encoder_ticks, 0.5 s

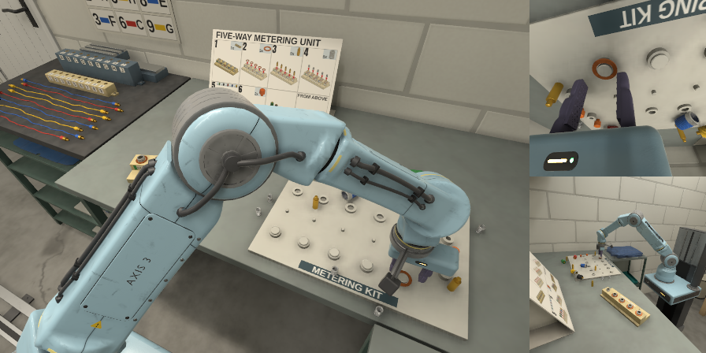R joints 29 44 -25 87 4 63 -77, 474 -401 54, 1 -1 -100, 0 100 -1, 40. Torso joints 446. Base. Camera 118 -313 599, 63 33 -70, 42 -91 -5
2376,2543,1766,3039,2097,2760,1172,40,446,0,0,2048

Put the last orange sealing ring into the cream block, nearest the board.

2378,2562,1772,3045,2107,2739,1178,40,446,0,0,2048
